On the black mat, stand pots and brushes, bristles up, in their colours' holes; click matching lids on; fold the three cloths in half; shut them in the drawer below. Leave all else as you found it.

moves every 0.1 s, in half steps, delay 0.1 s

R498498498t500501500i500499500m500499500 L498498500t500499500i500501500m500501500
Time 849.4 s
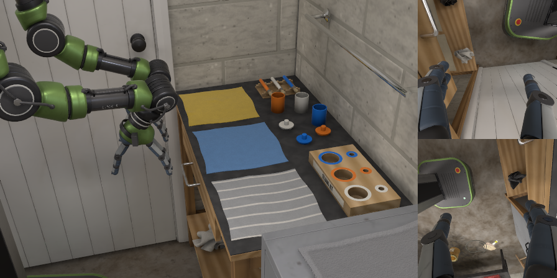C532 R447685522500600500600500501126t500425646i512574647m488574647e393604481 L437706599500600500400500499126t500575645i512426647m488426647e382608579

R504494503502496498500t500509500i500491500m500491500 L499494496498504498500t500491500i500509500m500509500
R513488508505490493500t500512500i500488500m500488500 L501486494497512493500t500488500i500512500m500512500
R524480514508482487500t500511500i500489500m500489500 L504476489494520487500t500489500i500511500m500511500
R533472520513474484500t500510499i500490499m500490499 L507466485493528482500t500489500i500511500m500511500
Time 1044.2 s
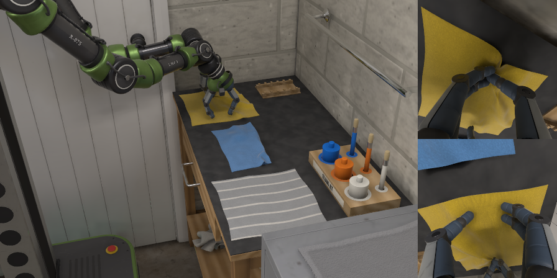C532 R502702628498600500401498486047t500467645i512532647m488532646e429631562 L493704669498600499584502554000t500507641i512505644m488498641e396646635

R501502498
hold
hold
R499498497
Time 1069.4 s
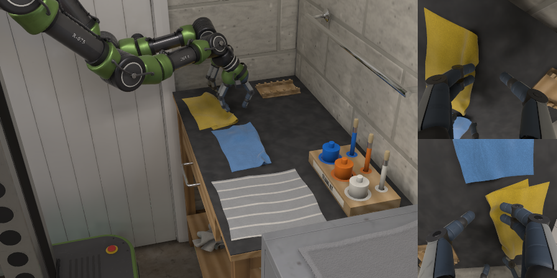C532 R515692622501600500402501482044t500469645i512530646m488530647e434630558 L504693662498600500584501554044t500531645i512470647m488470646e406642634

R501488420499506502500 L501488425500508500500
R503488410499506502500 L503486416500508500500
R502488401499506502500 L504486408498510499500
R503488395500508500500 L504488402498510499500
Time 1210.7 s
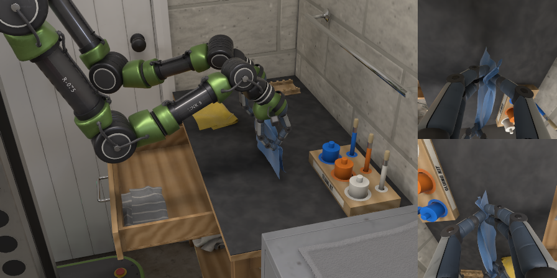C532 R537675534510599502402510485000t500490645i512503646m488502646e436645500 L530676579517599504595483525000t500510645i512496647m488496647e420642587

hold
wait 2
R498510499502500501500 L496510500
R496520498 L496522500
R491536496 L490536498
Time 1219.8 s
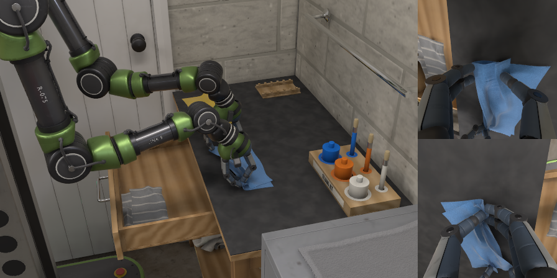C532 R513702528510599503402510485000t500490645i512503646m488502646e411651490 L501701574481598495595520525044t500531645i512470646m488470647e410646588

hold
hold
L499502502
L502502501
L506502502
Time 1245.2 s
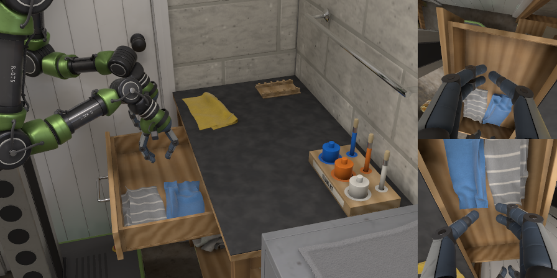C532 R455697557501600500401501485029t500476646i512522646m488522646e372646499 L436698607486599497595515529003t500511646i512490647m488490647e348648637

hold
hold
R512496512t500498499i500503500m500502500 L511496509501498498500t500502500i500498500m500498500
R526492531500498500500t500491499i500510500m500510500 L524490525501496498500t500511500i500490500m500490500
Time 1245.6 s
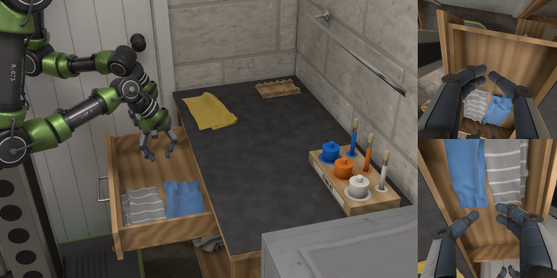C532 R455697557501600500401501485029t500476646i512522646m488522646e372646499 L436698608486599497595515529003t500511646i512490647m488490647e348648637

R543488553501494498500 L542486544502494496500t500519500i500481500m500481500
R556486569501494498500t500493500 L555482556502492494500t500520500i500480500m500480500
R563484577501492498500m500503500 L562480563503490493500
R566482580501494498500 L566478565503488493500
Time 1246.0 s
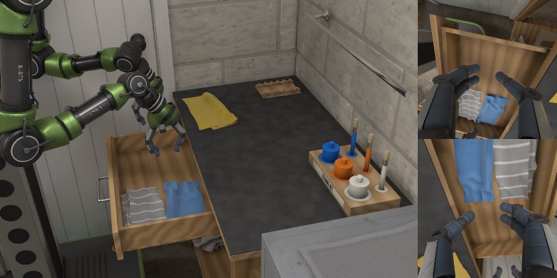C532 R463695566502600500402502482047t500468645i512532646m488532646e382650507 L444696615488599497594512532039t500529646i512473647m488473647e352649632

R567480578501492498500 L566476565503488493500
R567480578501492498500 L564476564505490493500
R567482578501492498500 L563476566505490493500
R566484580502494496500 L563478566505490493500
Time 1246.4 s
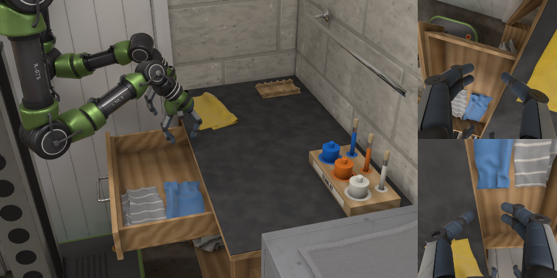C532 R474692580502600500403502477048t500467645i512532646m488532646e396651519 L455692626492600498592508539048t500533646i512468647m488468647e360651628

R566488580502494496500 L563482566503490493500
R566494580502494496500 L563486568503490493500
R566500580501492498500 L562492570502490494500
R564506579501492498500 L561498571502490494500
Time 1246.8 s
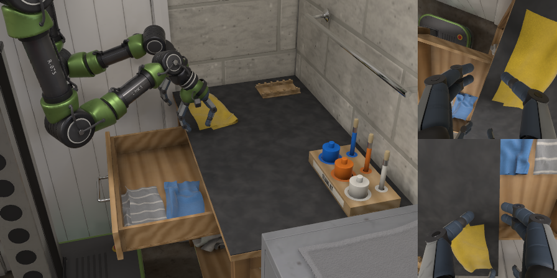C532 R485691592503600500403503474048t500467645i512532646m488532646e405651528 L465690636495600498590505544048t500533646i512468647m488468647e367651627

R564508579501492498500 L559506571502490496500
R564510579501492498500 L558510572502492496500
R566510580 L557512572502492496500
R564510579501494498500 L557512572502492496500
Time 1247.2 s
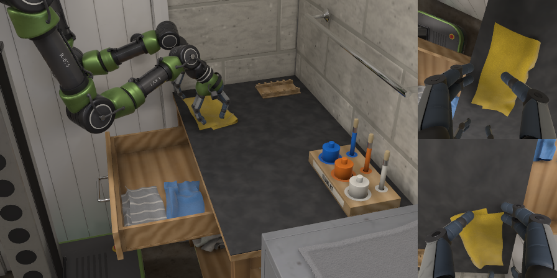C532 R498693608504600500405504469048t500467645i512532646m488532646e419646543 L477691650498600499587503549048t500533646i512468647m488468647e381651629

R558510572502494496500 L553512566503492497500
R551508565502494496500 L547510559503492497500
R538506549503494499500 L534508543
R527502533503496499500 L522504529502496496500
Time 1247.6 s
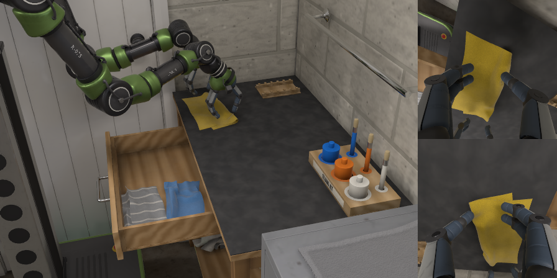C532 R508695620505600500406505466048t500467645i512532646m488532646e429639553 L486693662499600500585501553048t500533646i512468647m488468647e389650632

R516500520 L515502517
R511498511 L508500512
R504500506 L504498506
hold
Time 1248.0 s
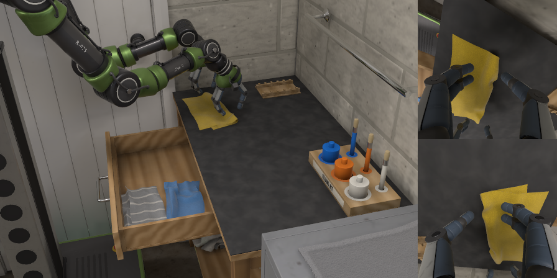C532 R511695624505600501407505465048t500467645i512532646m488532646e431637556 L489694665500600500584500554048t500533646i512468647m488468647e391649633

hold
hold
R499498497
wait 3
R499496497 L499498497
hold
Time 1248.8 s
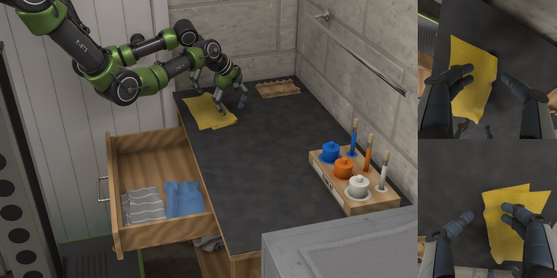C532 R511695624505600501407505465048t500467645i512532646m488532646e431637556 L489694665500600500584500554048t500533646i512468647m488468647e391649633

hold
hold
R497502497499500502500t500504500i500496500m500496500 L501502498499500502500t500495500i500504500m500504500
R497506497498500506500t500505500i500495500m500495500 L504506500t500494500i500505500m500505500
R497512497498498510500 L511512500498500504500i500505500m500505500
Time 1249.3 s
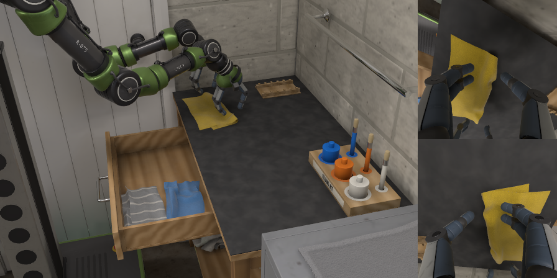C532 R511696624504600501406504465043t500470645i512530646m488529646e432637556 L490694665500600500584500554042t500530646i512471647m488471647e392649633

R497516497497498512500t500504500i500495500m500496500 L513516501500500504500t500498499i500501500m500501500
R496520494498500510500t500506499i500496499m500496499 L514520502500500504500t500494498i500504499m500505499
R496520494497500507500t500502500i500498500m500498500 L512522503t500499500i500502500m500502500
R497520497t500505499i500496499m500496499 L506524500499500502500t500496499i500503499m500503499
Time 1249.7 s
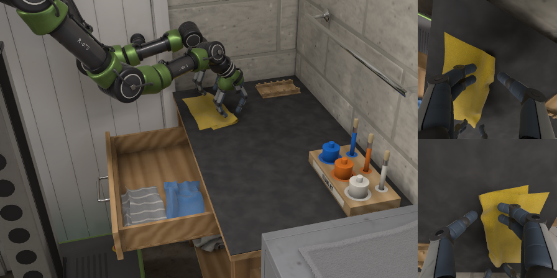C532 R511699624498600499407497464033t500475645i512525646m488525646e434635557 L492698666497600500584503554033t500525645i512474646m488475646e395648634

R499518497t500499501i500500501m500500501 L503524499t500493499i500505499m500505499
R499514497 L501518498t500501500i500500501m500500501
R499510497 L501512498t500503501i500499501m500499501
L501506498
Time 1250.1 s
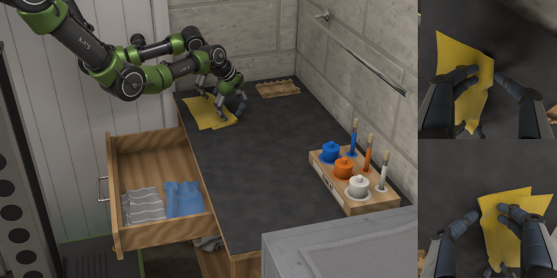C532 R511702624497600499407497464033t500475646i512525647m488525647e435635558 L492701666496600499584504554029t500523645i512476646m488476646e396648634

Rt500499500
R498500499 L498502499
hold
hold
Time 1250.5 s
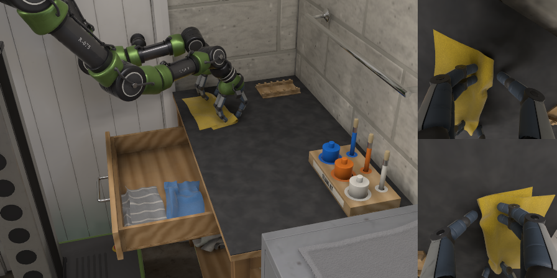C532 R511703624497600499407497464034t500474646i512525647m488525647e435635558 L493702666497600499584503554033t500526645i512475647m488475647e396648634

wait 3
R498500499 L498500499
R498502499 L498502499
R498502499
R498502499 L499502497
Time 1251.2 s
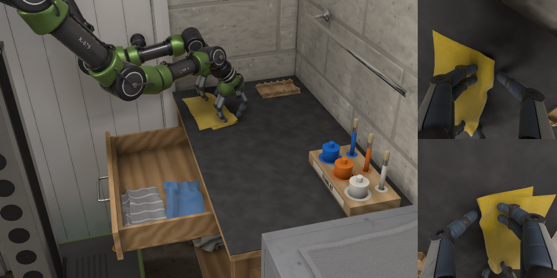C532 R511703624497600499407497464034t500474646i512525647m488525647e435635558 L493703666496600499584503554033t500526645i512475647m488475647e396648634

L499502497
L499504497
hold
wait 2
R497502497502500496500 Lt500501500m500499500
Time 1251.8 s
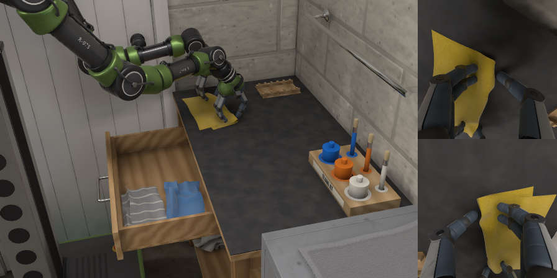C532 R511703624497600499407497464034t500474646i512525647m488525647e435634558 L493703666497600499584503554033t500526645i512475647m488475647e396648634

R496500498503500493500i500499500
R496500498504500491500 L498504499
R496500498504502491500i500499500
hold
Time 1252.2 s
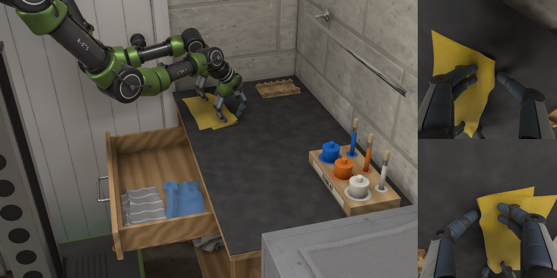C532 R510703624501600500407501464034t500474646i512525647m488525647e433636556 L493703666497600499584503554033t500526645i512475647m488475646e396648634

R498502499502500496500i500499500
R503502499i500499499
R504502500m500500499 Lt500502501
R507502499
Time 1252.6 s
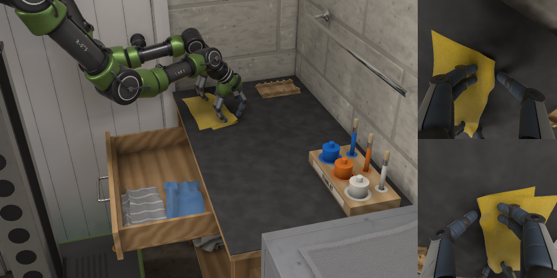C532 R511703624503600501407503464034t500474646i512525646m488526647e432636556 L493703666497600499584503554033t500526645i512475647m488475646e396648634

R509500499
R512500498m500499500
R512500498
R513500499i500500501
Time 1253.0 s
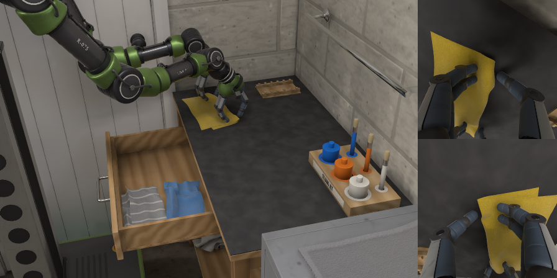C532 R512703624503600501407503464034t500474646i512525646m488526646e433636557 L493703666497600499584503554033t500525645i512475647m488475646e396648634

R513500499
R513500499m500498501 Lt500503501
R513500499
R513502499i500498500m500499500
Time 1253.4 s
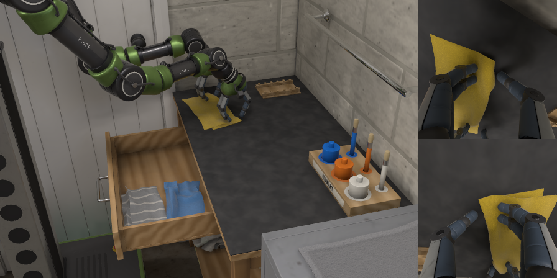C532 R515703624503600501407503464035t500474646i512526647m488525647e435634558 L493703666497600499584503554033t500526645i512475647m488475646e396648634

R513502499
R513500499
R512500498i500497500
R510500498m500498500 Lt500504501
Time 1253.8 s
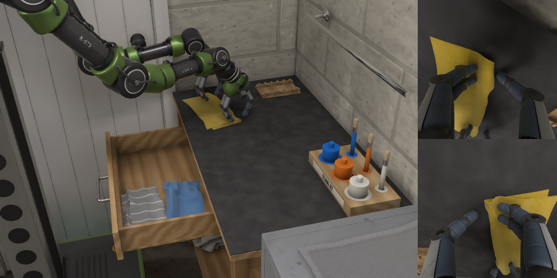C532 R517703624503600501407503465035t500474646i512526647m488526647e437633559 L493703666497600499584503554033t500525646i512475647m488475646e396648634

R510500498
hold
hold
Rm500498499 Lm500499501
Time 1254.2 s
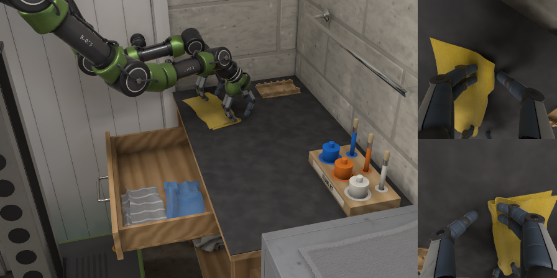C532 R518703624503600501407503465034t500474646i512525647m488526647e438632559 L493703666497600499584503554034t500526646i512475647m488475646e396648634

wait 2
R498500499500500500500t500505500i500494500m500495500 Lt500496500i500505500m500505500
R496500498498500504500 L495502496500500500500t500495500
R496500498500500506500t500505500 L493502495t500495500i500505500m500506500
R496500498499500508500t500505500i500494500m500495500 L492502494501500498500t500494500i500505500m500506500
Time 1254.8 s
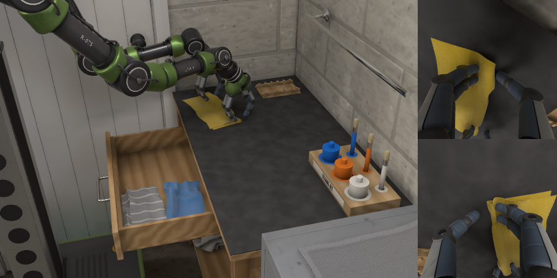C532 R518703624501600500407501465027t500478646i512521647m488523647e438632559 L492703666497600499584503554028t500523646i512478647m488478647e396648634

R495500496t500505500i500494500m500494500 L492502494t500494500i500505500m500506500
R493500495498500504500t500505500i500494500 L492502494t500494500i500505500m500506500
R493500495t500505500i500494500m500494500 L492502494t500494500i500505500m500506500
R493500495t500505500i500494500m500494500 L492502494t500494500i500505500m500506500
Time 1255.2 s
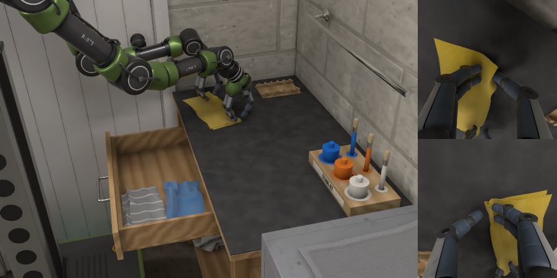C532 R517703624498600500406498465015t500484646i512515647m488517647e439631560 L491703665498600499584502554015t500516646i512484647m488484647e394648634

R493500497t500505500i500494500m500494500 L492502494t500494500i500505500m500506500
R493500497t500505500i500494500m500493500 Lt500494500i500505500m500506500
Rt500505500i500494499m500493499 L493502497t500494500i500505500m500506500
R495500496t500505500i500493499m500493499 L491502496t500494500i500506500m500506500
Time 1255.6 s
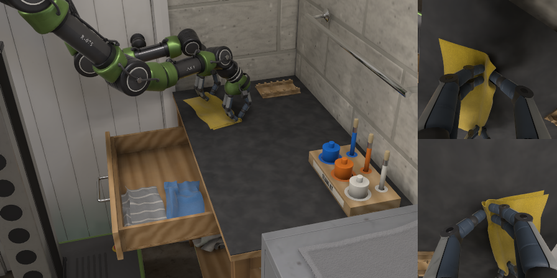C532 R516703623498600499407498465005t500489646i512510647m488513648e438632559 L490703664498600499584502554006t500510646i512488647m488488647e393649633

R495502496t500505500i500494500m500493499 Lt500493499i500506499m500507499
Rt500506500i500495500m500494500 Lt500497499i500507499m500507499
Rt500506499i500494499m500493499 Li500507499m500503499
Rt500502499i500494499m500492499 L496502498i500507499m500502499
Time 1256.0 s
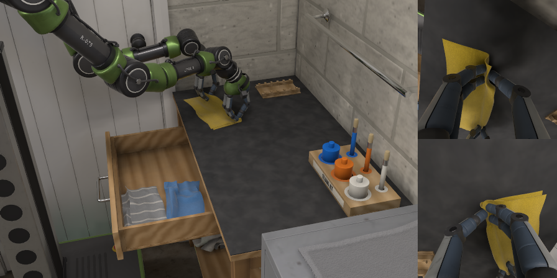C532 R516702623498600500407498465000t500492647i512505648m488508648e438632559 L490703664498600499584502554002t500510647i512491648m488491648e392649633

Rt500508496i500494497m500493497 Lt500494498i500503499m500504499
Rt500519490i500486493m500485493 Lt500484493i500511495m500512495
R499502497t500529483i500479488m500478488 Lt500475486i500518490m500519491
Rt500531480i500476486m500476486 Lt500469480i500524487m500525487
Rt500530481i500477487m500477487
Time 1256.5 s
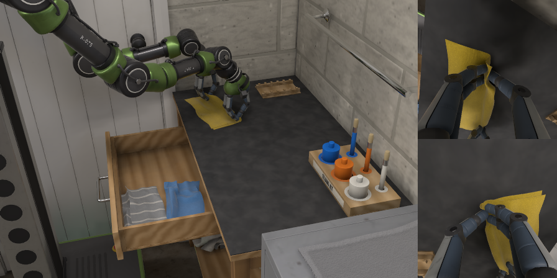C532 R516702623498600500407498464000t500494646i512503647m488505647e438632559 L490703664498600499584502554000t500507645i512493647m488492647e392649633

hold
Lt500473483
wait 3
R499494497t500525485i500481490m500482490
R499488497t500507494i500498496m500497496
R496488498t500486499i500514499m500515499
R496492498500498500500t500479500i500520500m500517500
